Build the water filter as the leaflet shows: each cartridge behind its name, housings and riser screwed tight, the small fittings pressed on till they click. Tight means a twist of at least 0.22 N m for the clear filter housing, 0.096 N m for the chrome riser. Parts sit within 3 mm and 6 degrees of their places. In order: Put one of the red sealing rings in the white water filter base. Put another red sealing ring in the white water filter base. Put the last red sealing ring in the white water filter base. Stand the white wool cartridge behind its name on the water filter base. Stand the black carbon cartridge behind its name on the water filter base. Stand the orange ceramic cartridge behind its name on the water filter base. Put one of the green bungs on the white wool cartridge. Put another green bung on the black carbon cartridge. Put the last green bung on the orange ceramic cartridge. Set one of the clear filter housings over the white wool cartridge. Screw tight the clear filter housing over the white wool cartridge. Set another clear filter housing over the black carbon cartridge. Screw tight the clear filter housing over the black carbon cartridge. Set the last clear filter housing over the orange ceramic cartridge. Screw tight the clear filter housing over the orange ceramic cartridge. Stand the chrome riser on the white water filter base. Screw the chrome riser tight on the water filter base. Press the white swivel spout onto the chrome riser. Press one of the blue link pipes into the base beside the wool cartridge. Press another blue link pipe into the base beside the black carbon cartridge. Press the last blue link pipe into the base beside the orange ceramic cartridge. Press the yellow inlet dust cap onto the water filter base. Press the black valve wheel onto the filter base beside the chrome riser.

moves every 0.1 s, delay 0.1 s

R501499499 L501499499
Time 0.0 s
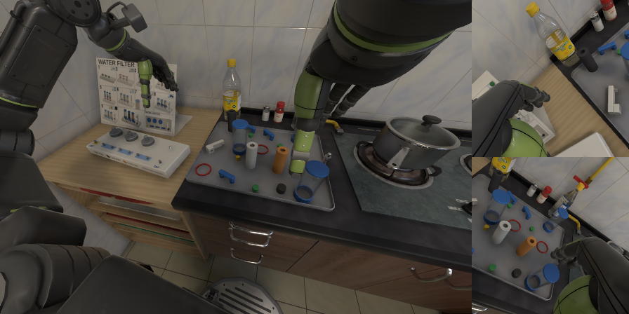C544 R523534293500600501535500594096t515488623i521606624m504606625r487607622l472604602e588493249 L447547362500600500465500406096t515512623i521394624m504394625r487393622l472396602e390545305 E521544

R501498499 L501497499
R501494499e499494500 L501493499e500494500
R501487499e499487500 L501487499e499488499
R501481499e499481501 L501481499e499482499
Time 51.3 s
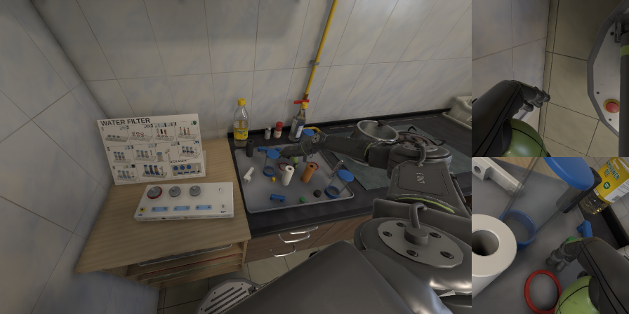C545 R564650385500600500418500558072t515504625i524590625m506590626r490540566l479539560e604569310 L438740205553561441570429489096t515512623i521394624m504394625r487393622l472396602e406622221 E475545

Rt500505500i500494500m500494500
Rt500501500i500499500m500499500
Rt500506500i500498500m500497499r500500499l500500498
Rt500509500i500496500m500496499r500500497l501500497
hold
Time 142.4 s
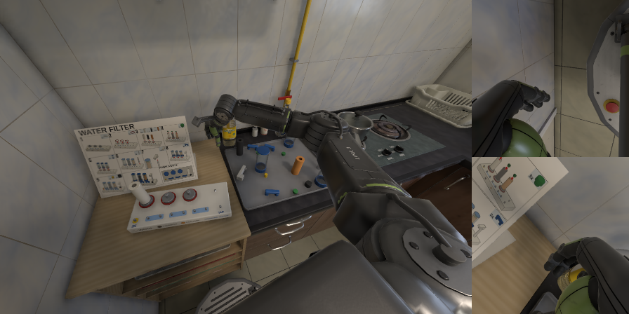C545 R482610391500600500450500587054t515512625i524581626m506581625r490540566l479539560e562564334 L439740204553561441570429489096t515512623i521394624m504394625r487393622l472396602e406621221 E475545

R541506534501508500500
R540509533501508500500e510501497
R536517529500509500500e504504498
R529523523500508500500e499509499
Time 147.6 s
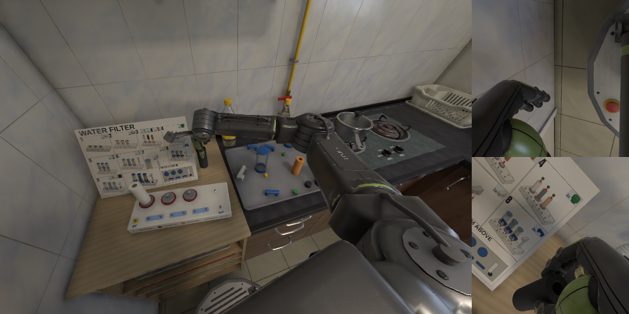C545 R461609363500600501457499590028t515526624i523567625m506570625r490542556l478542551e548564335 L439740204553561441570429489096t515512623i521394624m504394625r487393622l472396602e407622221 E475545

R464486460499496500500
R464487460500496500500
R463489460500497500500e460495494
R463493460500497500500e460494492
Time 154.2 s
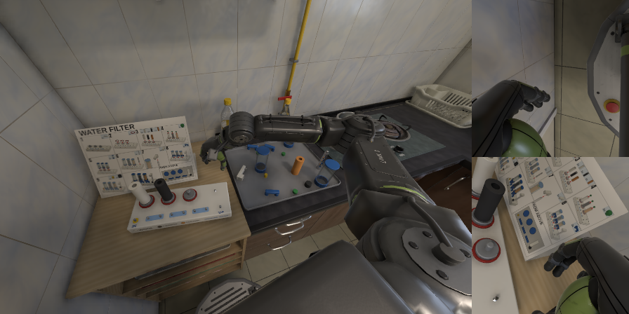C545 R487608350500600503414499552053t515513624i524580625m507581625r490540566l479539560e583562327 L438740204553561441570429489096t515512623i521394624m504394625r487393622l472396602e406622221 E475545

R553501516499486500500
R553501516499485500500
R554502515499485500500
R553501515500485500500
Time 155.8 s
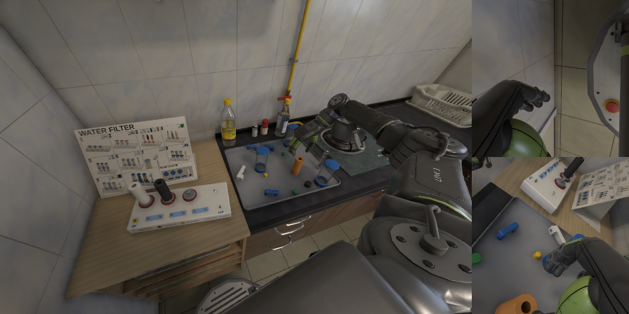C545 R574619375499600500403499476053t515513624i524580625m507581625r490540566l479539560e602563313 L438740204553561441570430489096t515512623i521394624m504394625r487393622l472396602e406622221 E475545

R506519500500494499500
R501508499
hold
hold
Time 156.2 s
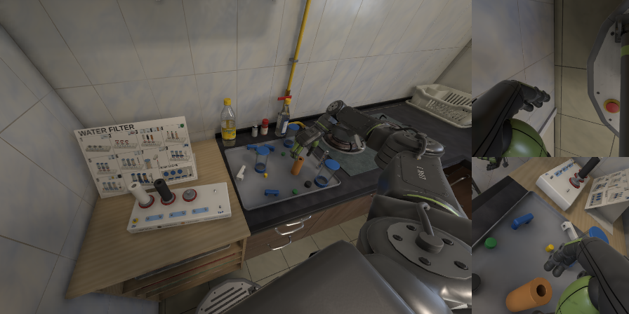C545 R576625376499600500404499471053t515513624i524580625m507581625r490540566l479539560e599565315 L438740204553561441570429489096t515512623i521394624m504394625r487393622l472396602e406622221 E475545

hold
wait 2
R498499498
hold
hold
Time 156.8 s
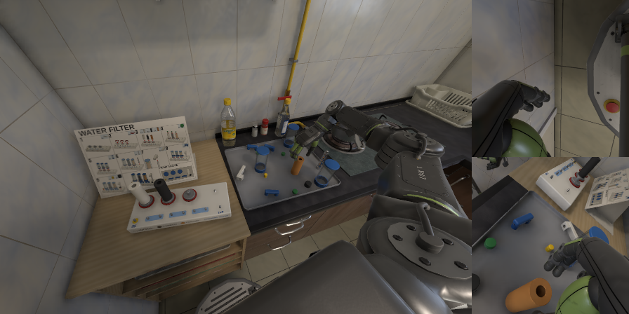C545 R575625376500600500404500471053t515513624i524580625m507581625r490540566l479539560e599565315 L438740204553561441570430489096t515512623i521394624m504394625r487393622l472396602e406622221 E475545

R499498499
hold
R499499499
R500506498
R500515497500500499500
R500519497
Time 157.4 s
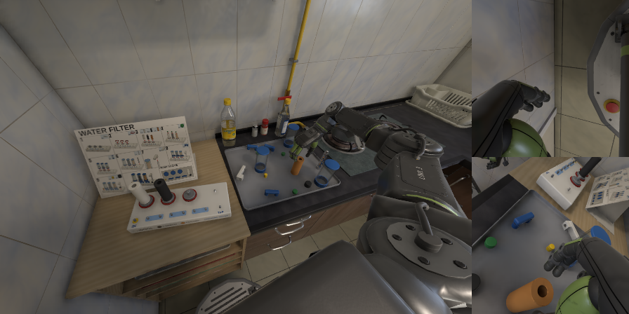C545 R575627376500600500404500471053t515513624i524580625m507581625r490540566l479539560e599566315 L438740204553561441570430489096t515512623i521394624m504394625r487393622l472396602e406622221 E475545

R500517498e496503503
R500509499501500500500
hold
R500499498
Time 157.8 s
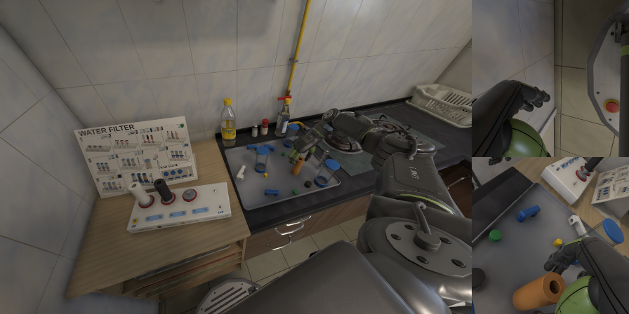C545 R575633376500600500404500471053t515513624i524580625m507581625r490540566l479539560e598567315 L438740204553561441570429489096t515512623i521394624m504394625r487393622l472396602e406622221 E475545

hold
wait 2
Rt500506500i500495500m500495500
hold
Ri500495500m500495500
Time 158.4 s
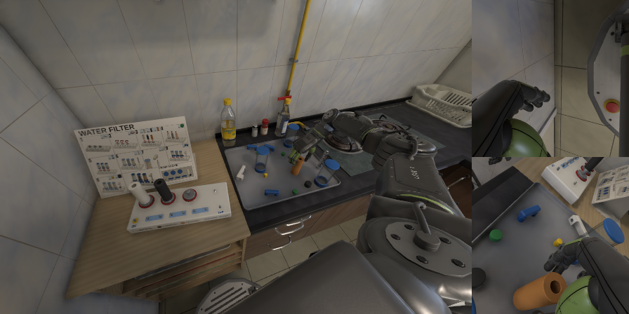C545 R575633375500600500404500471048t515516624i524578625m507578625r490540566l479539560e598567315 L438740204553561441570430489096t515512623i521394624m504394625r487393622l472396602e406622221 E475545

Rt500504500i500495500m500495500
Ri500496500m500495500
Rt500503500i500496500m500495500
Rt500503500i500496500m500495500
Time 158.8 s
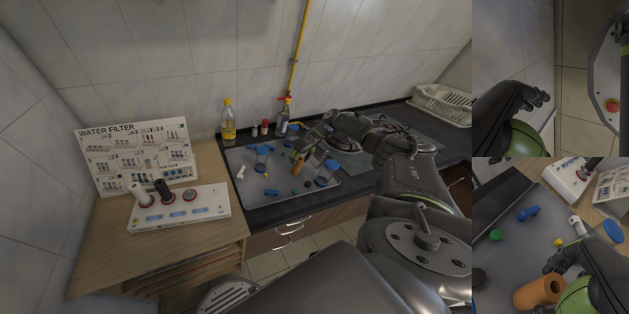C545 R575633375500600500404500471037t515520624i524572625m507572625r490540566l479539560e598567315 L438740204553561441570430489096t515512623i521394624m504394625r487393622l472396602e406622221 E475545

Rt500504500i500496500m500495500
Rt500500501i500496500m500500499
Rt500499500i500496500m500501499
Rt500506499i500499500m500496499
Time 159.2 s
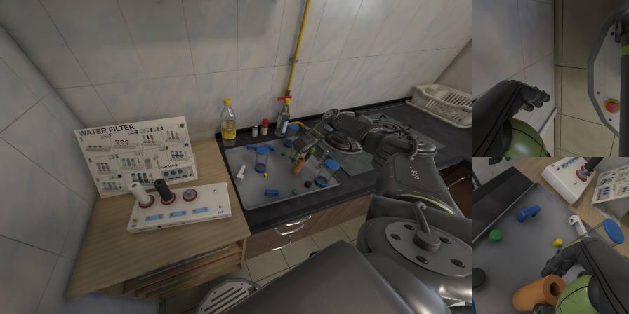C545 R575633375500600500404500471033t515521625i524568625m507569626r490540566l479539560e598567315 L438740204553561441570430489096t515512623i521394624m504394625r487393622l472396602e406622221 E475545

Rt501515497i499496499m500492499r500500498l500500497
Rt501515497i499495498m499492498r500500497l501500497
Rt501514497i499493498m499490497r500500497
R499495498r500500497l501501497
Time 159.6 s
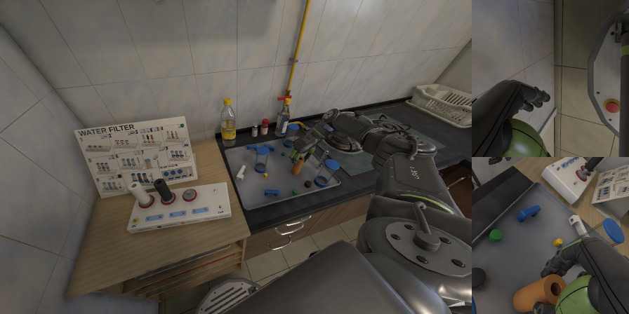C545 R575633375500600500404500471029t515524624i523566625m506569625r490540563l479539557e598567315 L438740204553561441570430489096t515512623i521394624m504394625r487393622l472396602e406622221 E475545

R498485498t500514497r500500497
R494477497500502500500t500515497r500500497l500500498
R484475494500503500500t500517496i499494499m500490497r500500497l500500498
R472477491500504500500t500519495i499493498m500489496l500500498
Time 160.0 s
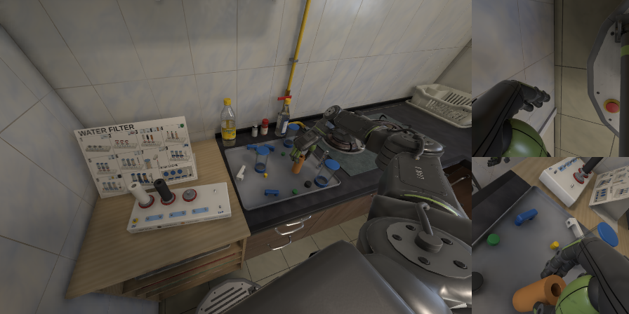C545 R573627375501600500404501473028t516524624i524565625m506568625r490540560l479540554e601564313 L438740204553561441570430489096t515512623i521394624m504394625r487393622l472396602e406622221 E475545

R460480487500504501500t500520495i499492498m500488496r500501498l500501498
R453482484500504501500l500501498
R450485483500504500500r500501499
R449487483500505500500m500488495r499501499l500501499
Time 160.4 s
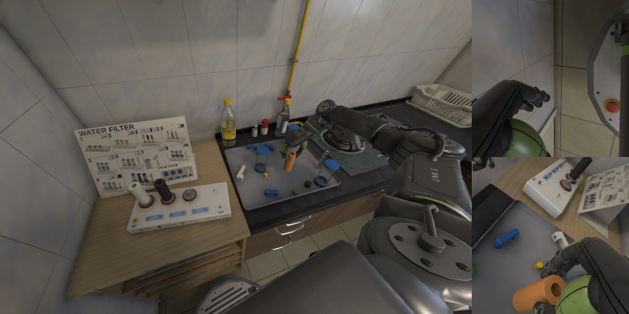C545 R556620370501600500402501478028t515524624i524565625m506568626r490541557l478541552e604562311 L438740204553561441570429489096t515512623i521394624m504394625r487393622l472396602e406622221 E475545

R448488482500505501500
R448488482500506501500e495496506
R448488482500506501500i499493498r500501499
R449487482500506501500
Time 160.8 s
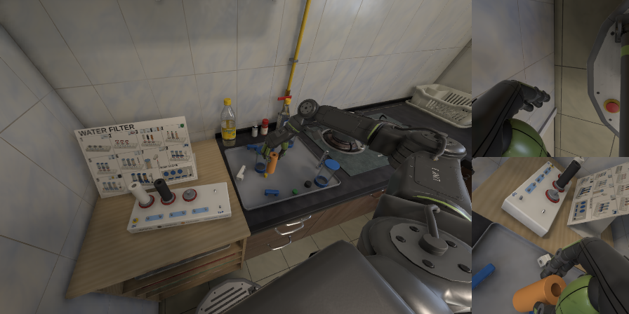C545 R534615363501600500401501486028t515524624i524565625m506568625r490542557l478542551e602561313 L438740204553561441570429489096t515512623i521394624m504394625r487393622l472396602e406622221 E475545

R449488482500506500500
R449488483500506500500
R449488482500507501500
R450488482501507501500
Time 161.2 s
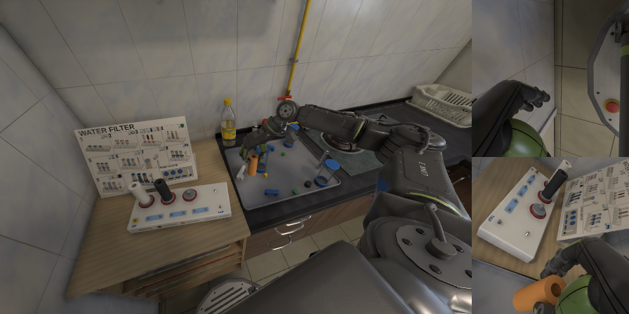C545 R512611356501600499400501495028t515524624i524565625m506568625r490542556l478542551e595562319 L438740204553561441570429489096t515512623i521394624m504394625r487393622l472396602e406622221 E475545

R450488482501506500500e475494518
R449488482500506500500e468495520
R449488482500506500500e466496519
R449488482500506500500e463497518
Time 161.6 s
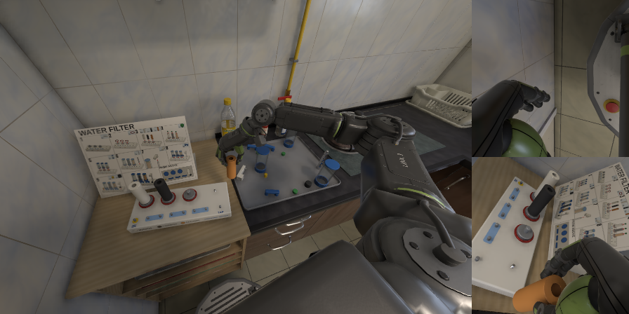C545 R491606349500600500400500505028t515524624i524565625m506568625r490542556l478542551e582560327 L438740204553561441570430489096t515512623i521394624m504394625r487393622l472396602e406622221 E475545

R450489482501506500500e459494517
R450491482501506500500
R449494482500506501500
R452500483500506501500
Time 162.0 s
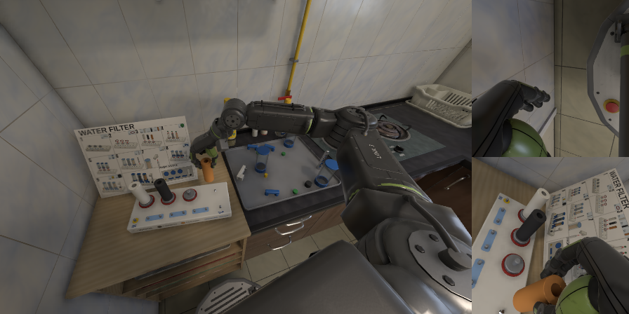C545 R469603342501600500401501513028t515524624i524565625m506568625r490542556l478542551e564558334 L439740204553561441570429489096t515512623i521394624m504394625r487393622l472396602e406621221 E475545

R461511485501505500500
R472518489501505500500
R485521494
R495519497500502501500e494507500
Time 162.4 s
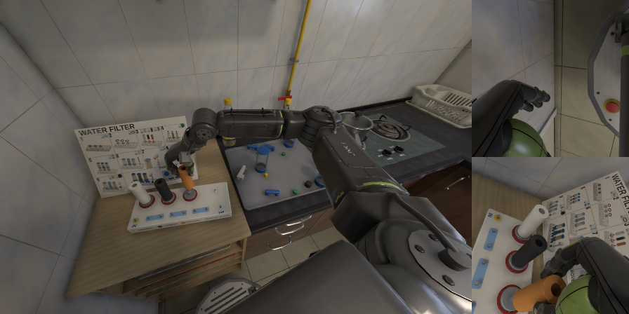C545 R453608337501600500402501521028t515524624i524565625m506568625r490542556l478542551e552562335 L439740204553561441570429489096t515512623i521394624m504394625r487393622l472396602e407621221 E475545

R500510498e498502500
Re499500500
hold
hold
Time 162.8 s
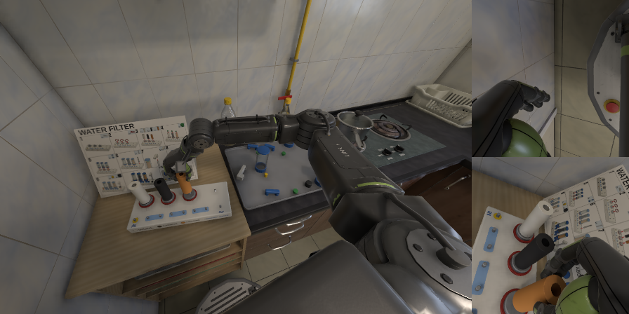C545 R452612336500600500402500522028t515524624i524565625m506568625r490542556l478542551e551562335 L439740204553561441570429489096t515512623i521394624m504394625r487393622l472396602e406621221 E475545

hold
hold
R502499500
R503499500
hold
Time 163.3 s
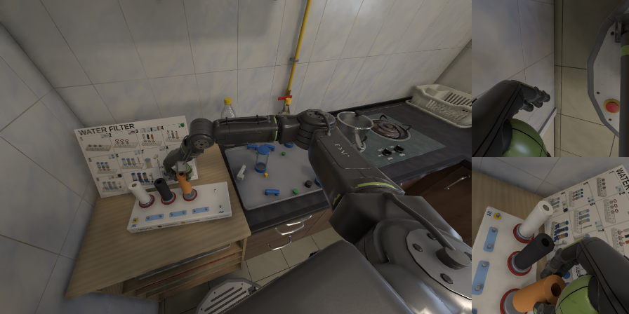C545 R453612337500600500402500522028t515524624i524565625m506568625r490542556l478542551e551562335 L439740204553561441570429489096t515512623i521394624m504394625r487393622l472396602e406621221 E475545

R501498499
Rt499519495m500487495r500501500
hold
R500500499501500500500
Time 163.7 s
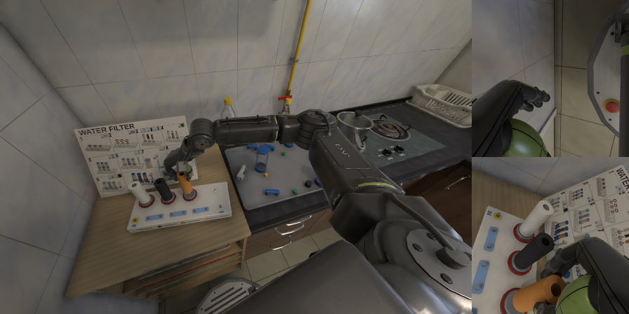C545 R453612337500600500402500522028t515524624i524565625m507568625r490543556l478542551e552562335 L439740204553561441570429489096t515512623i521394624m504394625r487393622l472396602e406621221 E475545

R500502499501500499500
R500504499501500499500
R500504500
R501504499
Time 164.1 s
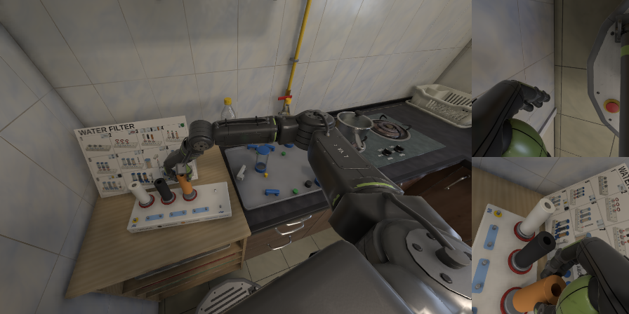C545 R452613337501600501402501522028t514524624i524565625m507568625r490543556l478542551e551562335 L439740204553561441570429489096t515512623i521394624m504394625r487393622l472396602e406621221 E475545

R501503499
R501503499
R501504499
R501504499t501520495i499494499
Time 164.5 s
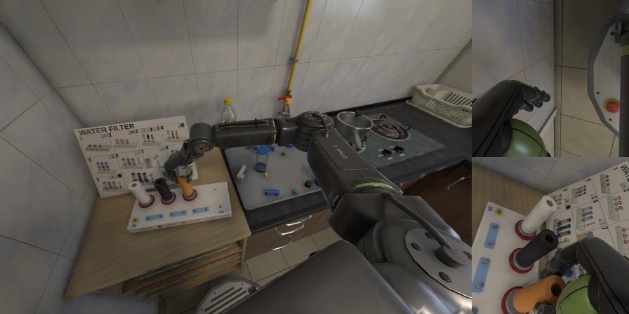C545 R452616337501600501402501522028t514524624i524565625m507568625r490543556l478542551e551564335 L439740204553561441570429489096t515512623i521394624m504394625r487393622l472396602e406621221 E475545

R501504500
R501504500
R501504499
R501503499
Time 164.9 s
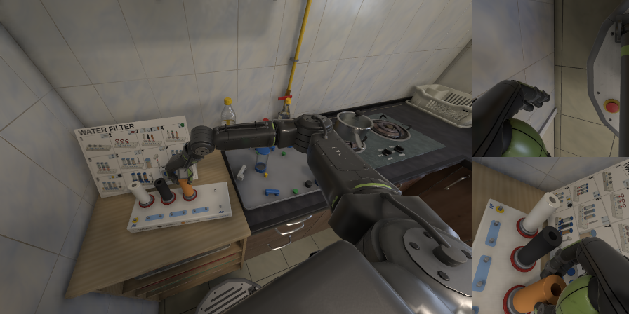C545 R452618337501600501402501522028t514524624i524565625m507568625r490543556l478542551e551565335 L439740204553561441570429489096t515512623i521394624m504394625r487393622l472396602e406621221 E475545

R501503499
R501502499
Ri499494498m499486494
hold
hold
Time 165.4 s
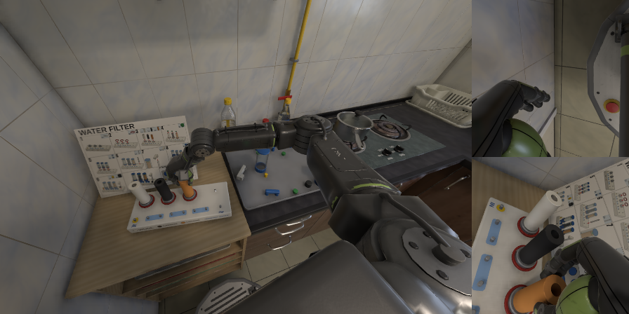C545 R452619337501600501402501522028t514524624i524564625m507568625r490543556l478542551e551566335 L439740204553561441570429489096t515512623i521394624m504394625r487393622l472396602e406621221 E475545

Rt501512497i499497499m499492497
Rt500502500i500499500m500499500
Rt500498500i500502500m500502500
Rt500497500i500504500m501504500
Rt500493500i500510500m500507500r500499501l500499501
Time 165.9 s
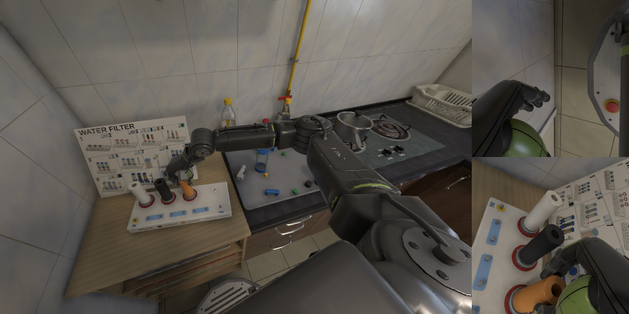C545 R452619337501600501402501522032t514521625i524566625m506570625r490543556l478542551e551566335 L439740204553561441570429489096t515512623i521394624m504394625r487393622l472396602e406621221 E475545

Rt501491500i500513500m500510500r500500503l500500503
Rt501495500m500507500r500498505l500499504
R501499500r500499503l501497504
Ri500501500r500497504l501498504
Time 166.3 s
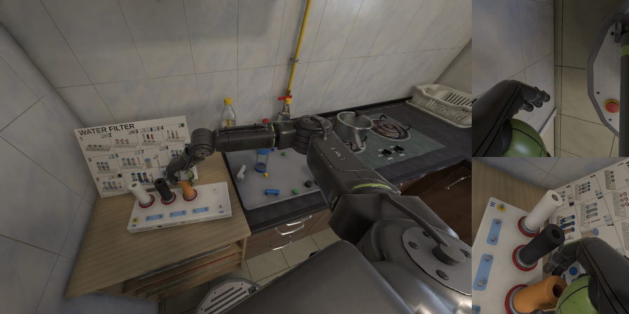C545 R452619337501600501402501522050t515514625i524578625m507579625r490542559l478541554e551566335 L439740204553561441570429489096t515512623i521394624m504394625r487393622l472396602e406621221 E475545

Rr500498504l501499504
hold
Rr500500502
R501494499r500501501l500500501
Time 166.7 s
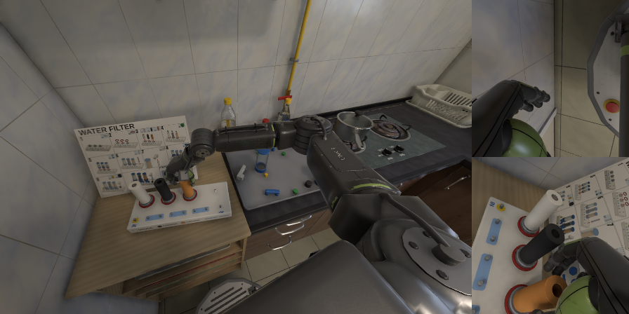C545 R452619337501600501402501522051t515514625i524579625m507579625r490539564l479539559e551566335 L439740204553561441570429489096t515512623i521394624m504394625r487393622l472396602e406621221 E475545

R501484499r500501501
R501475500
R503473501501500500500
R508476505
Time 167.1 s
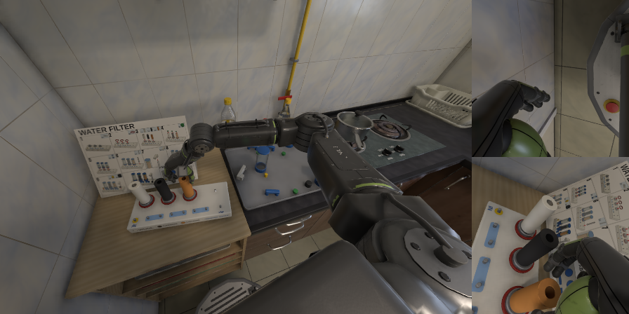C545 R453612337501600501402500522051t515514625i524579625m507579625r490540566l479539560e551562335 L439740204553561441570429489096t515512623i521394624m504394625r487393622l472396602e406621221 E475545

R517482514501500499500
R526488523502500499500
R534493530e531495496
R539498533502500500500e532495495
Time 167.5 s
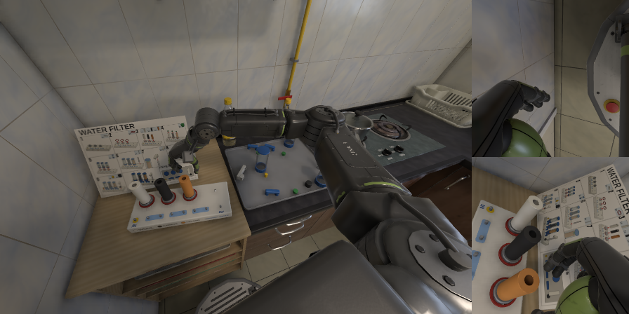C545 R461606344502600504402501522051t515514625i524579625m507579625r490540566l479539560e561559335 L439740204553561441570429489096t515512623i521394624m504394625r487393622l472396602e407621221 E475545

R541500535502501500500
R541503535502500499500
R539500535503500500500
R540503535503500499500
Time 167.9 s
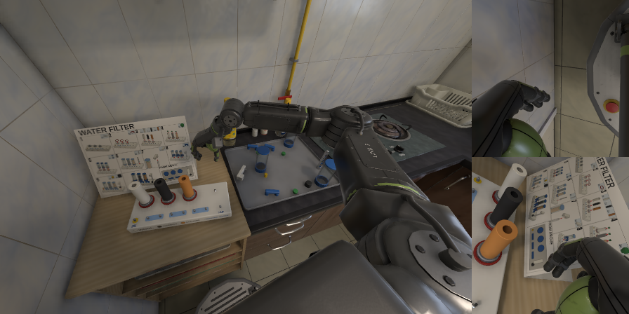C545 R478606360502600507402501522051t515514625i524579625m507579625r490540566l479539560e574559331 L439740204553561441570429489096t515512623i521394624m504394625r487393622l472396602e406621221 E475545

R540503535503500499500
R540502535503500499500
R539502534503500500500e517499492
R539502534504500499500
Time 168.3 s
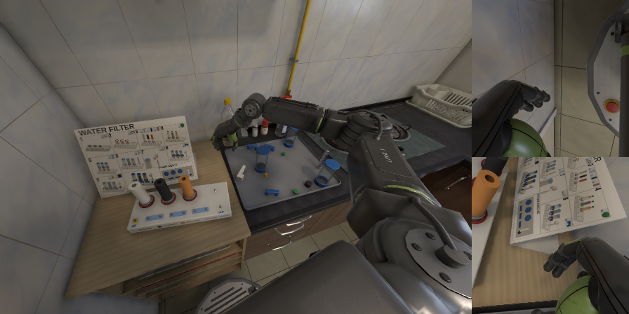C545 R493608373503599511402501522051t515514625i524579625m507579625r490540566l479539560e580560328 L438740204553561441570429489096t515512623i521394624m504394625r487393622l472396602e406621221 E475545

R540502534504500499500
R539504533503500499500
R539506534503500499500
R538511533504500499500
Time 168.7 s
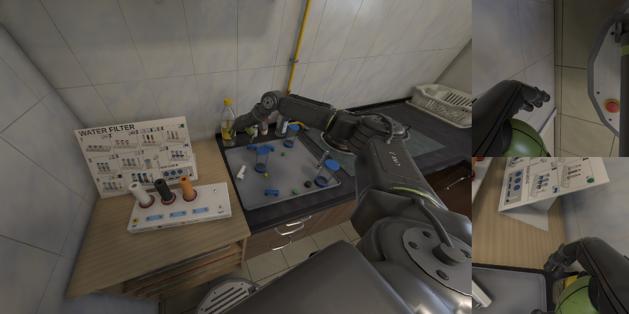C545 R512610390504599516402500522051t515514625i524579625m507579625r490540566l479539560e585562326 L438740204553561441570429489096t515512623i521394624m504394625r487393622l472396602e406622221 E475545

R536519531504500499500
R532527527504500499500
R526535522504500499500e492514502
R520541516504500499500e491515502
